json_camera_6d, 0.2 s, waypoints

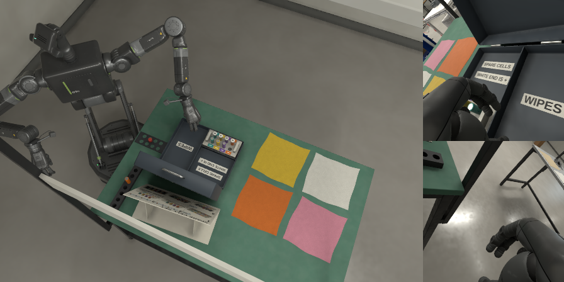R -825 139 1762, 1 45 90, 30 85 -43, 36, tips 15 21 124, 23 72 126, 6 73 126, -10 40 66, -22 39 59. L -112 -85 1867, 1 45 89, -44 -80 41, 37, tips 15 -21 125, 24 -73 125, 6 -73 126, -10 -40 66, -21 -39 60. Base. Camera 2564, -1 -45 -90
{"right": {"position": [-0.825, 0.139, 1.762], "rotation": [0.955, -0.271, 0.122, 0.297, 0.853, -0.429], "gripper": 0.036, "thumb": [0.015, 0.021, 0.124], "index": [0.023, 0.072, 0.126], "middle": [0.006, 0.073, 0.126], "ring": [-0.010, 0.040, 0.066], "little": [-0.022, 0.039, 0.059]}, "left": {"position": [-0.112, -0.085, 1.867], "rotation": [-0.897, 0.399, -0.193, -0.443, -0.798, 0.408], "gripper": 0.037, "thumb": [0.015, -0.021, 0.125], "index": [0.024, -0.073, 0.125], "middle": [0.006, -0.073, 0.126], "ring": [-0.010, -0.040, 0.066], "little": [-0.021, -0.039, 0.060]}, "base": [0.000, 0.000, 0.000]}

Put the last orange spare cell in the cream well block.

{"right": {"position": [-0.826, 0.139, 1.762], "rotation": [0.955, -0.270, 0.122, 0.297, 0.854, -0.428], "gripper": 0.036, "thumb": [0.015, 0.021, 0.124], "index": [0.023, 0.073, 0.126], "middle": [0.006, 0.073, 0.125], "ring": [-0.010, 0.040, 0.066], "little": [-0.021, 0.039, 0.059]}, "left": {"position": [-0.231, -0.072, 1.865], "rotation": [-0.900, 0.400, -0.172, -0.435, -0.797, 0.420], "gripper": 0.037, "thumb": [0.015, -0.021, 0.125], "index": [0.024, -0.073, 0.125], "middle": [0.006, -0.073, 0.126], "ring": [-0.010, -0.040, 0.066], "little": [-0.021, -0.039, 0.060]}, "base": [0.000, 0.000, 0.000]}
